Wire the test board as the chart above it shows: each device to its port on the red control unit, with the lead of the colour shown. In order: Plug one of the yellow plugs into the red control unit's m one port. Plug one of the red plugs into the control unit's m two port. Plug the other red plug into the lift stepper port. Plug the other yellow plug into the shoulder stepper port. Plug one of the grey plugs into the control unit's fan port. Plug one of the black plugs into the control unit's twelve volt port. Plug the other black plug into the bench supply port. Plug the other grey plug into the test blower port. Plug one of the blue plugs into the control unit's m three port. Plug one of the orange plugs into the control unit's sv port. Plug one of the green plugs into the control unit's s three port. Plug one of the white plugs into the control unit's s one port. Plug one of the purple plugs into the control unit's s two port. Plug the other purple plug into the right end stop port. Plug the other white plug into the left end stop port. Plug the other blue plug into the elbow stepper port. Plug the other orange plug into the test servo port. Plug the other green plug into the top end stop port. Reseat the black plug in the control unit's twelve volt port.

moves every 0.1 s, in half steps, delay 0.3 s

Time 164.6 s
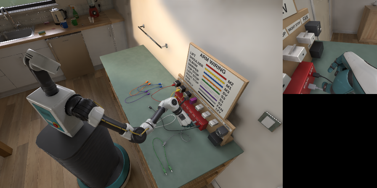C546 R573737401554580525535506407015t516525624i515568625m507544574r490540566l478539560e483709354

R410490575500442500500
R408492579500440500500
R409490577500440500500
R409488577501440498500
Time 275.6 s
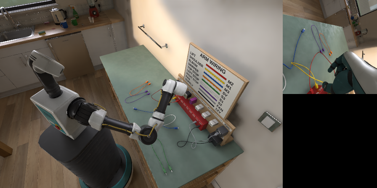C546 R541706438528590532426500567015t515525624i515568626m506543574r490540566l479540559e498691355

B533524477
B527519481
B517513488
B507506495
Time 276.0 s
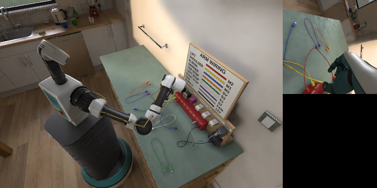C546 R544707446531591529431500573015t515525624i515568626m506543574r490540566l479540559e493691366

hold
hold
hold
hold
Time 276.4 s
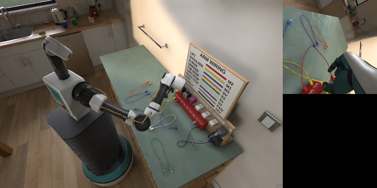C546 R545706447531590529433500574015t515525624i515568626m506543574r490540566l479540559e492690369

hold
hold
hold
hold
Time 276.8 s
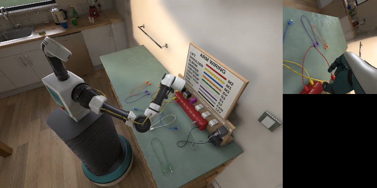C546 R545706447531590529433500574015t515525624i515568626m506543574r490540566l479540559e492691370

R497498497497506503500
R497500497492514508500
R497506492486526513500
R497510488480536517500
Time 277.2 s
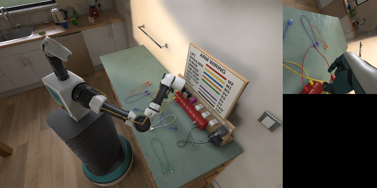C546 R545706447531591528434500575015t515525625i515568626m506543574r490540566l479540559e492691370

R498514484474546520500
R499514482474550521500
R499514482474552520500
R498516480476554520500
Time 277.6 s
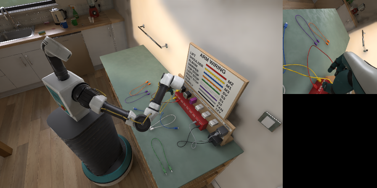C546 R544709444524597509454503589015t515525625i515568626m506543574r490540566l479540559e492693373

R498516480478556517500
R500516480479558515500
R500516480479558513500
R499518478482558512500
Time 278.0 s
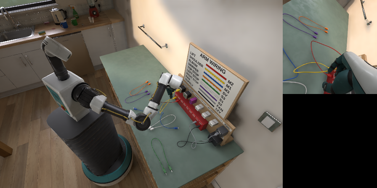C546 R544714438506598484494517598015t515525624i515568626m506543574r490540566l479540559e492697376

R499518476484560508500
R499518476484562506500
R497516475485562505500
R497516475488560502500
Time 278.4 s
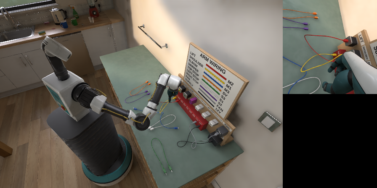C546 R544718434490596474528528592015t515525624i515568626m506543574r490540566l479540559e490700377

R499516476489560500500
R498518473492562499500
R496518472493562497500
R496516472494562493500
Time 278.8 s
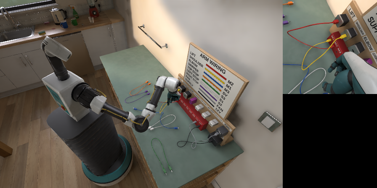C546 R543722429476593473563536568015t515525624i515568626m506543574r490540566l479540559e488702375

R496516474495562491500
R496516472498562490500
R496516472498562488500
R495516472502562486500
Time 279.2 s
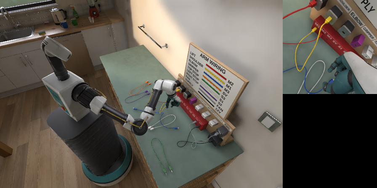C546 R543727423469593483589535528015t515525624i515568626m506543574r490540566l479540559e486703369

R494516474503560484500
R494516474503560482500
R494516474504560480500
R492516473506558476500
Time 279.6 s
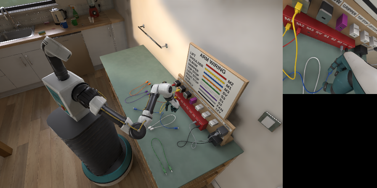C546 R542731418474597497596525486015t515525624i515568626m506543574r490540566l479540559e483701361

R492516473508556475500
R493516475508554475500
R495510485507534483500
R495502496502514494500
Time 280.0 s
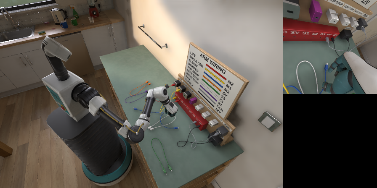C546 R542734413489599507587513453015t515525624i515568626m506543574r490540566l479540559e480700354

hold
R498498504
hold
hold
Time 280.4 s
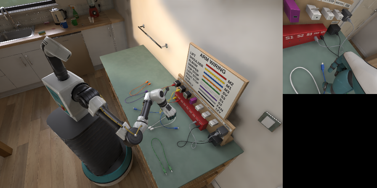C546 R541736411498599511580508440015t515525624i515568626m506543574r490540566l479540559e479701353

R497504492505520487500
R494510484510540476500
R490514478513550469500
R489514476514552467500
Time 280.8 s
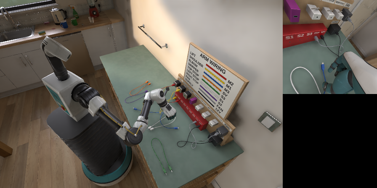C546 R542736411501599512577507437015t515525624i515568626m506543574r490540566l479540559e478702353

R490516476515550465500
R490520478515548465500
R491524479515544465500
R491524481514538467500
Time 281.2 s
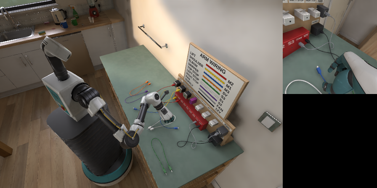C546 R541740406530594516550499414015t515525624i515568626m506543574r490540566l479540559e471711354

R493518486511528474500
R494512493507518483500
R498502499503508493500
hold
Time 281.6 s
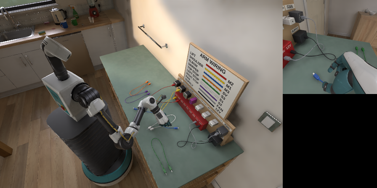C546 R540744402554583513525499403015t515525624i515568626m506543574r490540566l479540559e461722358

hold
hold
hold
hold
R499498502
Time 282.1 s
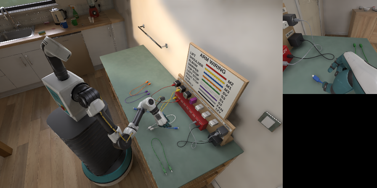C546 R540745401557581512521500402015t515525624i515568626m506543574r490540566l479540559e459724359

R501498503
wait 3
R510500502501510498500
R524506504501520498500
R543518507500532500500
